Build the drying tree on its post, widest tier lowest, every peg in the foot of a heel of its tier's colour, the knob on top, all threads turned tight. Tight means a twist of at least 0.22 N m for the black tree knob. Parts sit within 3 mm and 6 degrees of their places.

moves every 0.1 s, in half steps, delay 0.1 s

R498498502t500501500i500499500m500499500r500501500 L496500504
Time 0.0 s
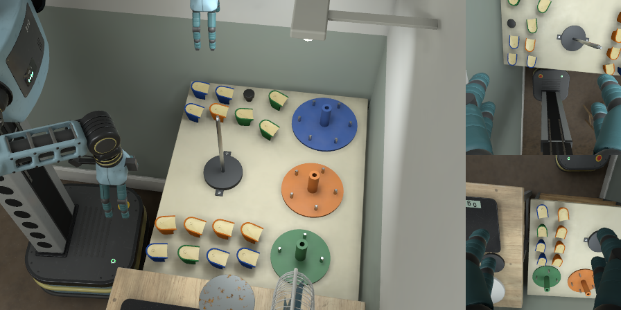C558 R425791412500600500506500600112t519434631i519566631m481566631r481434631e355721385 L473767516500600500494500400112t519566631i519434631m481434631r481566631e412726561

R490500503500494498500t500512500i500488500m500488500r500512500
R480504503502484496500
R456516503504462492500t500511500i500489500m500489500r500511500 L498498502
R428532502509438488500t500510499i500490499m500490499r500510499
R407550511513412487500t500511500i500490500m500490500r500510500e407594451
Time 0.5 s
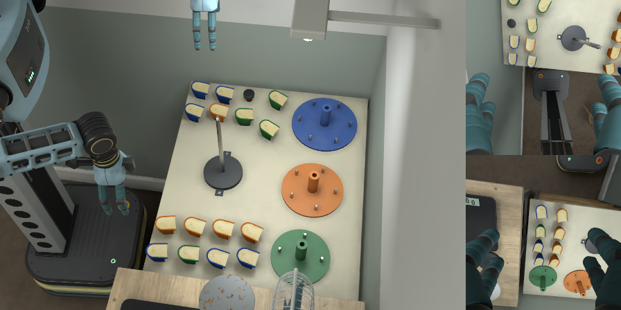C558 R423792412502600501499499600093t519446631i519555632m481555632r481445632e352723383 L473767516500600500494500400112t519566631i519434631m481434631r481566631e412726561

R399566520517394487500t500511500i500489500m500489500r500511500e405570473
R413578543515382489500t500512500i500489500m500489500r500511500e439552484
R440586567512378493500t500505500i500490500m500490500r500510500e491556481 L498500506
R473590591508376494500t500505500i500496500m500496500r500504500e554610467
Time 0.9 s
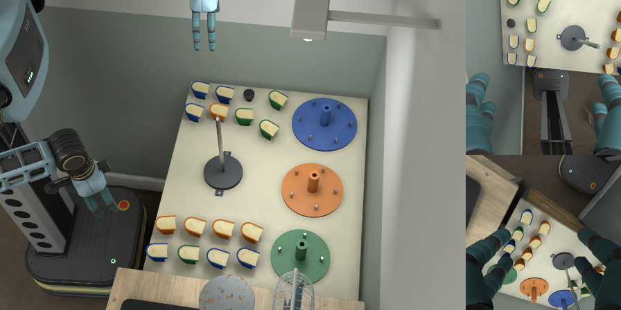C558 R410801414506599511451494587068t519459631i519543631m481543631r481457631e337734377 L473767515500600500494500400112t519566631i519434631m481434631r481566631e412726561

R498594604506378496500i500496500m500496500r500504500
R512592613506384496500t500510499i500487499m500487499r500513499e615760487
R515588621504394494500t500504499i500493499m500493499r500507499e621772527
R512580635504406494500t500499500i500500499m500500499r500500499
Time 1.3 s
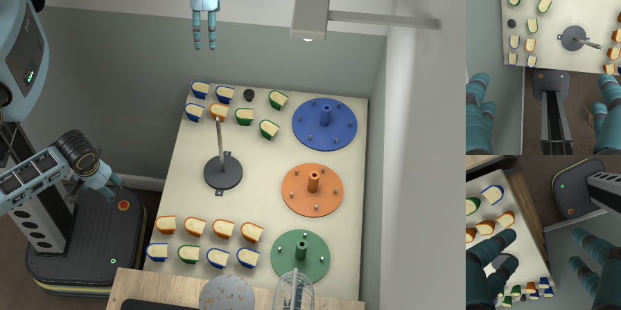C558 R407815429498599517408492537055t519465631i519536631m481536631r481464631e347758372 L473767516500600500494500400112t519566631i519434631m481434631r481566631e412727561

R505568653500418492500i500505500m500505500r500495500
R500558666500432492500
R496552670500442492500e616598605
R494548670502448494500e612568607
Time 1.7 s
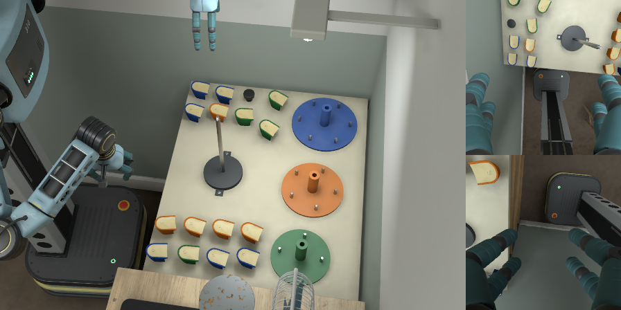C558 R408828453493598516401495488055t519464631i519535631m481535631r481465631e370795387 L473767516500600500494500400112t519566631i519434631m481434631r481566631e412726561

R492548668502450494500e610542607
R491548664502452494500e600534614
R491548658502454494500
R492542638504460494500
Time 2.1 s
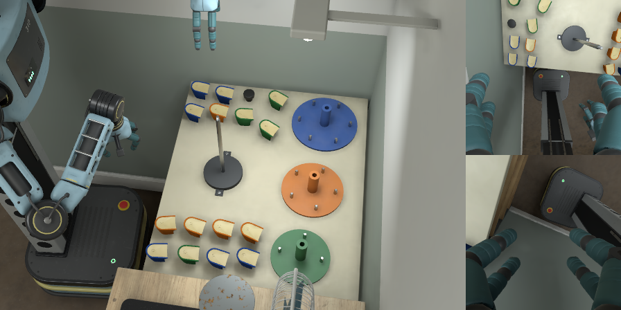C558 R408835475491599515407497464056t519464631i519536631m481536631r481464631e383801400 L473767516500600500494500400112t519566631i519434631m481434631r481566631e412726561

R494534610504470496500
R494522572504480496500
R496512538
hold
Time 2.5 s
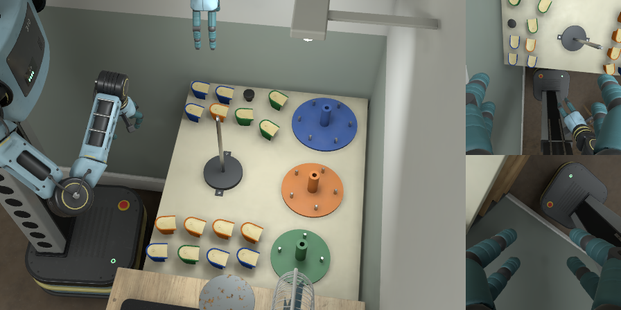C558 R407841494490599514415499447056t519464631i519536631m481536631r481464631e391804415 L473767516500600500494500400112t519566631i519434631m481434631r481566631e412726561

hold
hold
hold
hold
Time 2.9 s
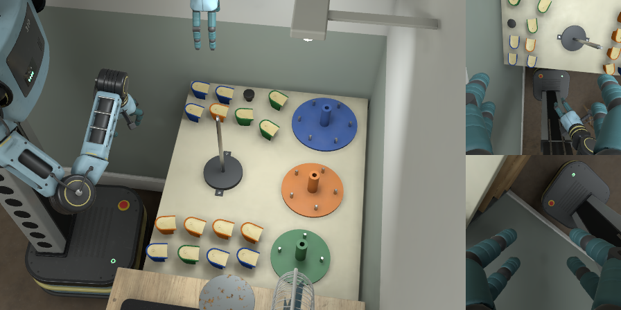C558 R407842496491599515416500446056t519464631i519536631m481536631r481464631e392805416 L473767516500600500494500400112t519566631i519434631m481434631r481566631e412726561

hold
hold
R496498500
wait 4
B503495499
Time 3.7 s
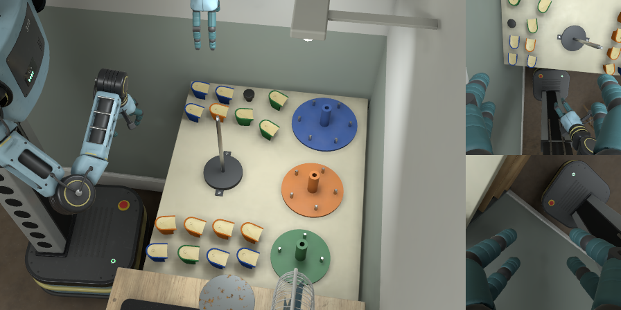C558 R407842496491598515416500446056t519464631i519536631m481536631r481464631e391805416 L473767516500600500494500400112t519566631i519434631m481434631r481566631e412726561

B509485497
L498500496 B516473494
B522463491
B527455489
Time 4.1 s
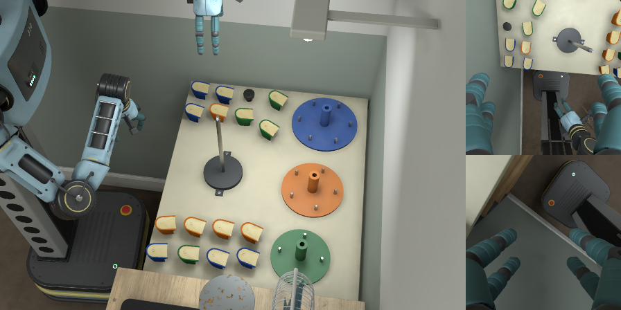C558 R411842486491599514415500447056t519464631i519536631m481536631r481464631e395805405 L478767505500600500493500400112t519566631i519434631m481434631r481566631e418727549

B531449488
B534444487
B535442487
B534442487
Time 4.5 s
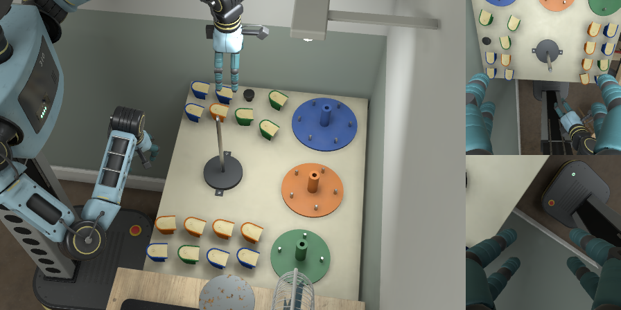C558 R422842462491598515413500450056t519464631i519536631m481536631r481464631e402805387 L489767479500600500489500401112t519566631i519434631m481434631r481566631e428727530

B533445487
B530449488
B527455490
B522463492
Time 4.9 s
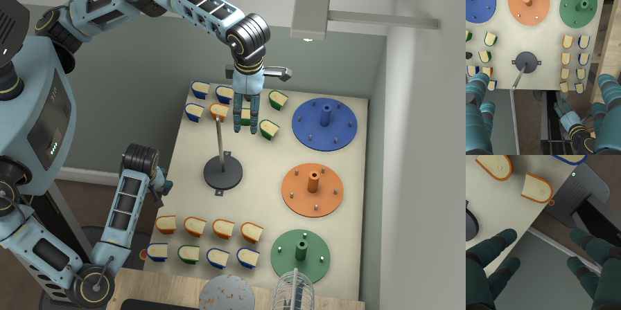C558 R432842435492598516412500453056t519464631i519536631m481536631r481464631e409805361 L500767450500600501486500401112t519566631i519434631m481434631r481566631e441726503

B516474494
B509485496
hold
hold
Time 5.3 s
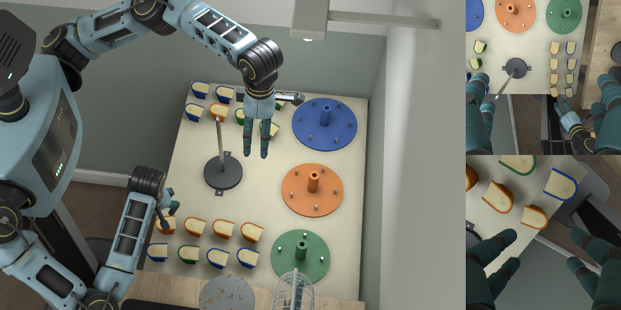C558 R436842423492598516411500454056t519464631i519536631m481536631r481464631e413805347 L504767437500600501484501401112t519566631i519434631m481434631r481566631e448726489

hold
hold
hold
hold
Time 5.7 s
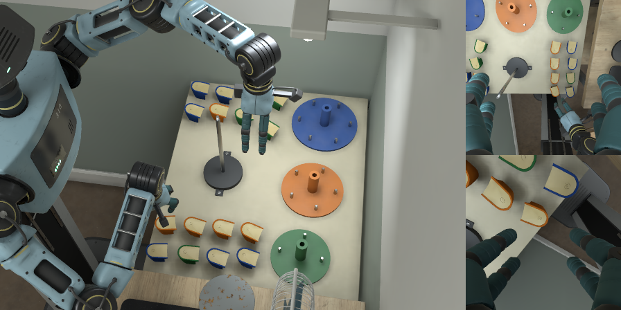C558 R436842425492599515411500454056t519464631i519536631m481536631r481464631e413805347 L504767438500600500484500401112t519566631i519434631m481434631r481566631e448726489

hold
hold
hold
R498502502 L496502502
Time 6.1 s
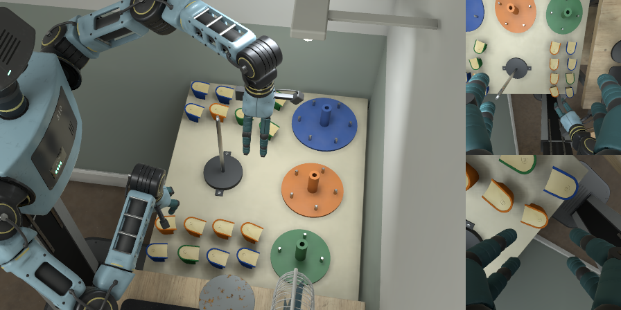C558 R436842424492598516411500454056t519464631i519536631m481536631r481464631e413805347 L504767438500600500484500401112t519566631i519434631m481434631r481566631e448726489

R498512500e500512500 L498514500e502518494
R498530500e500530500 L498532500e502534494
R498550500e500548500 L498550500e502550498
R498566500e498558500 L496564502e502560500
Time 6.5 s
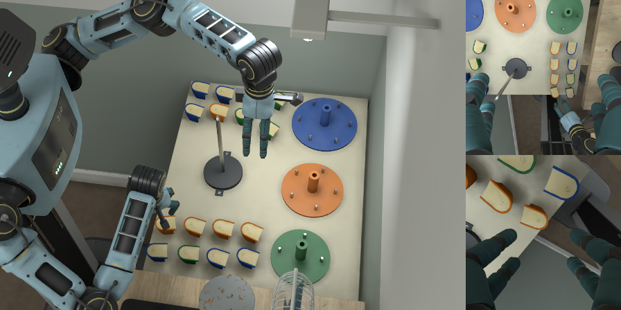C558 R436844424492598516411500454056t519464631i519536631m481536631r481464631e413806347 L504770438500600500484500401112t519566631i519434631m481434631r481566631e448728489

R498566500e498560500 L496566502e502564500
R498564500e498560500 L496564502e502564498
R498558500e500558500 L496560500e502562496
R498554500e502556500 L496554500e500560494
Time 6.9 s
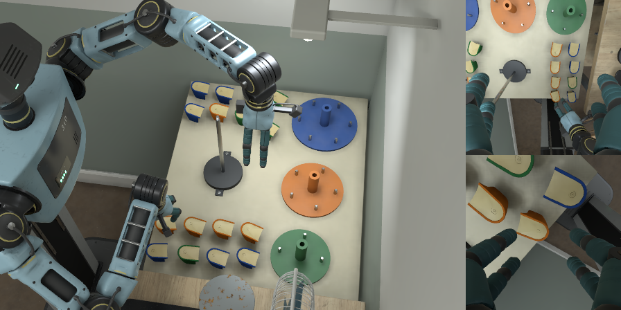C558 R436855424492598516411500454056t519464631i519536631m481536631r481464631e413815347 L504780438500600500484500401112t519566631i519434631m481434631r481566631e448737489

R498540500e506552500 L496540500e499554490
hold
hold
hold
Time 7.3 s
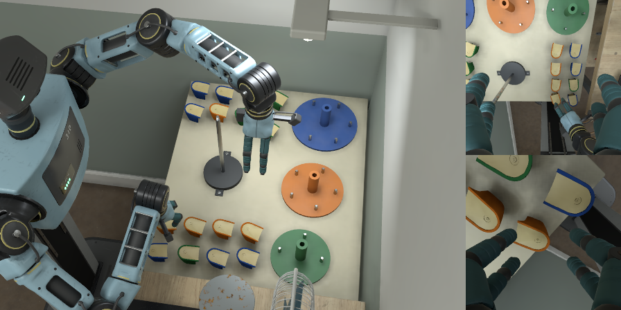C558 R436861424492598516411500454056t519464631i519536631m481536631r481464631e413823347 L504786438500600500484500401112t519566631i519434631m481434631r481566631e448745489

R498502502
hold
hold
hold
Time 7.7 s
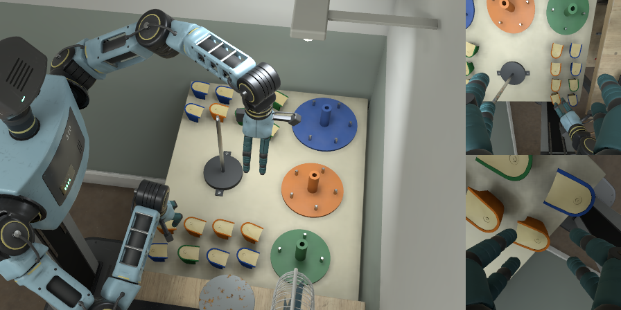C558 R436861425492598516411500454056t519464631i519536631m481536631r481464631e413824347 L504786438500600500484500401112t519566631i519434631m481434631r481566631e448746488

R498500498500486500500 L497512516500488504500t500490500i500510500m500510500r500490500
R496500496502470500500 L498526534502472508500t500488500i500512500m500512500r500488500
R496502494502442498500 L500550568499442516500t500489500i500512500m500512500r500488500
R498504492504416498500 L502570598499418524500t500489500i500511500m500511500r500489500
R499504490504394498500 L505588624494396530500t500489500i500511500m500511500r500489500
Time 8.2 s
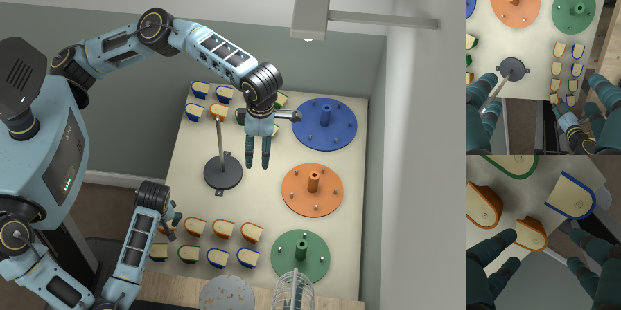C558 R436861424490598515418501443056t519464631i519536631m481536631r481464631e414823346 L504789442497600500496500400094t519555631i519444631m481444631r481556631e449747492

R499504490506382500500 L506598639490386531500t500489500i500511500m500511500r500489500
R497504490506376500500 L512604641484380531500t500489500i500511500m500511500r500489500
R497504488506374502500 L520606637480378529500t500495500i500511500m500511500r500489500e489556614
R497504488506372502500 L535606630474376527500t500492499i500512499m500512499r500488499e486560599
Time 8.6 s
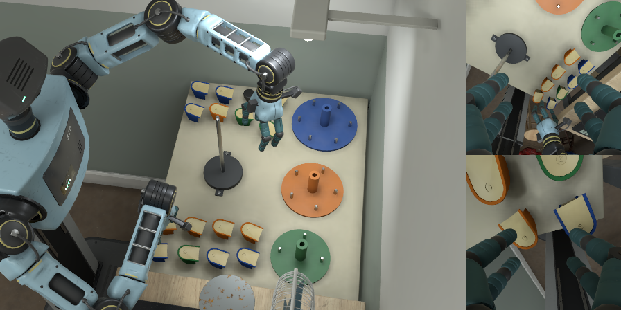C558 R436862422483598510463503407056t519464631i519536631m481536631r481464631e418819346 L505804461484598489551499414070t519542631i519456631m481456631r481544631e449753509

R497504486506372504500 L551606623471376522500t500496500i500503500m500503500r500497500
R495506486506372504500 L561608618469376516500t500491499i500512498m500512498r500488498
R495504486506372506500e535458518 L567608616467376510500t500499500i500499500m500499500r500501500
R495504488504372506500e535456520 L568606614466376504500t500501500
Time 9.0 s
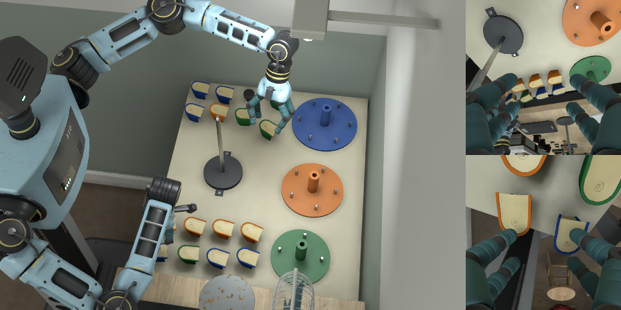C558 R435863420478598499530506405056t519464631i519536631m481536631r481464631e422814348 L512820480486592464593500464053t519535631i519465631m481465631r481535631e447763524

R495504486502372506500 L568606612466376496500
R495504486502374506500e531458524 L568606612467376490500
R495504486500374506500e531450522 L566606610469376484500
R495504486498374508500e529452522 L566606608471374478500
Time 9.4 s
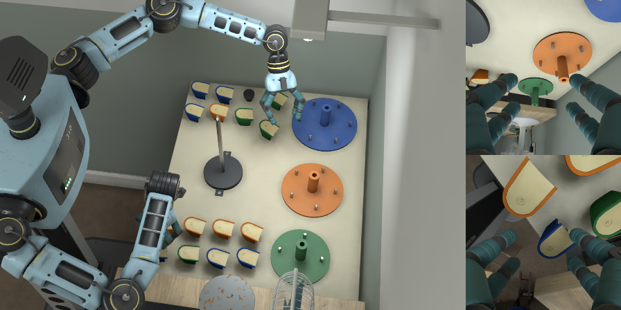C558 R435864418480597486583509445056t519464631i519536631m481536631r481464631e427808351 L524837497516584447596501529055t519536631i519465631m481465631r481535631e441773536

R493506486498372508500 L566604606475374475500
R493506486496372506500 L566602602480378471500
R493506486496372506500 L563596594484386469500
R493504484494374504500 L550578575490406471500
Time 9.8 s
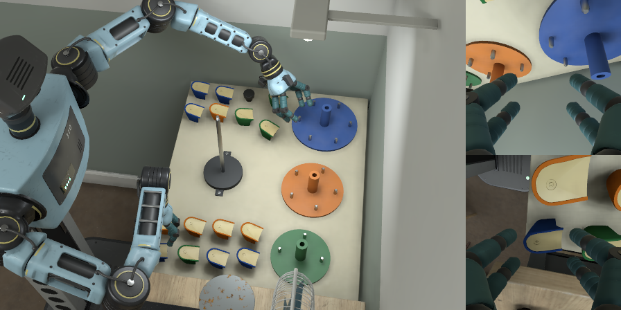C558 R434865416491596475599512510056t519464631i519536631m481536631r481464631e431801354 L536854514556573461557501582055t519536631i519464631m481464631r481536631e436780542

R493504484494374504500 L537556552495430478500
R491504483494374504500 L522530531499458484500
R491504483494374502500 L511510513501478490500
R491504483494376502500 L504500502
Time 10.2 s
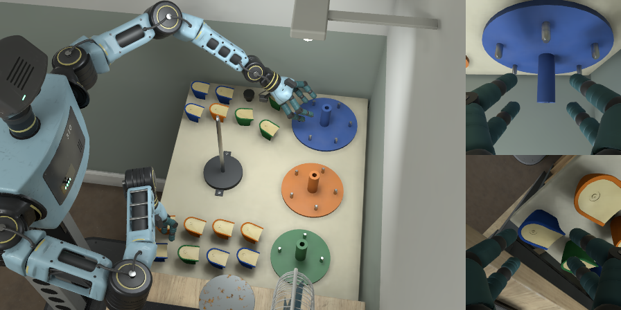C558 R434865414508595471571515569056t519464631i519536631m481536631r481464631e433796355 L543865526576563486517501599055t519536631i519464631m481464631r481536631e440783538

R491504483494384500500
R493504486494404500500
R495502490496428500500e497476484
R496500494498456500500e497486488
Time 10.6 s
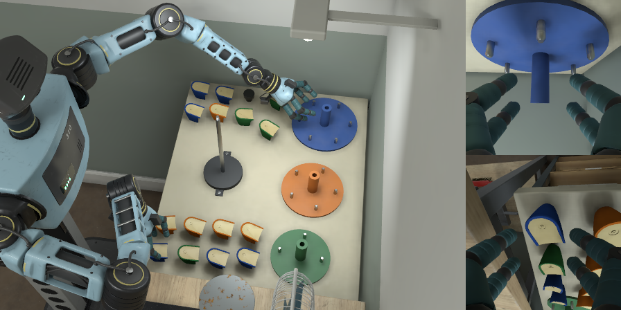C558 R433866412524595479516517597056t519464631i519536631m481536631r481464631e433789352 L544865526578561489513500599055t519536631i519464631m481464631r481536631e440783536

hold
hold
hold
hold
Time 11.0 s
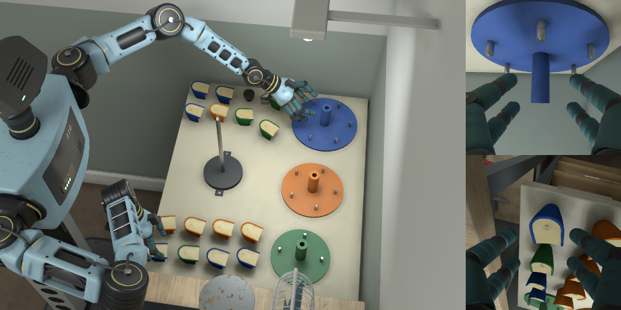C558 R433866411528594483498518598056t519464631i519536631m481536631r481464631e433787351 L544865526578561489513500599055t519536631i519464631m481464631r481536631e441783536

hold
hold
hold
R498500498 L496496496
R498500496 L494494496
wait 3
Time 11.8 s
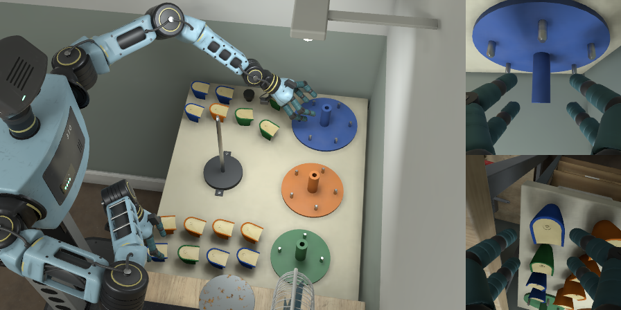C558 R433866411528595483498518598056t519464631i519536631m481536631r481464631e433787350 L544865526578561489513500599055t519536631i519464631m481464631r481536631e441783536

hold
L510504495
L525512491
L543524486502500500500
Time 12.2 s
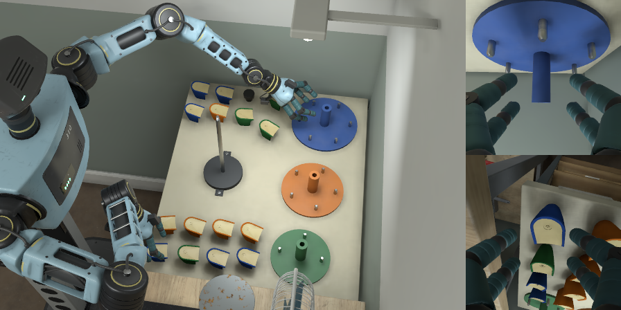C558 R433866411528595483498518598056t519464631i519536631m481536631r481464631e433787350 L544865526578561489513500599055t519536631i519464631m481464631r481536631e441783536

L551532485
L547532487
L535528492
L516520497
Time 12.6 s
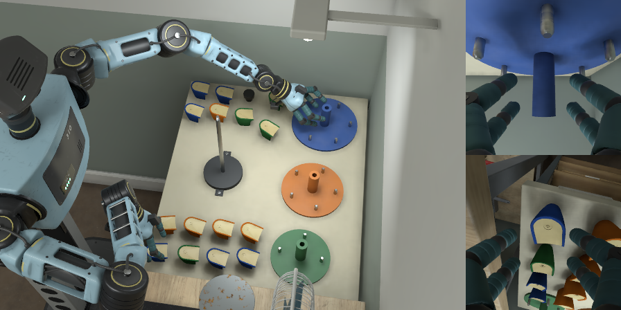C558 R434866411528595483498518598056t519464631i519536631m481536631r481464631e433787350 L552870524578562490514500599055t519536631i519464631m481464631r481536631e444792530

hold
hold
L498498498
hold
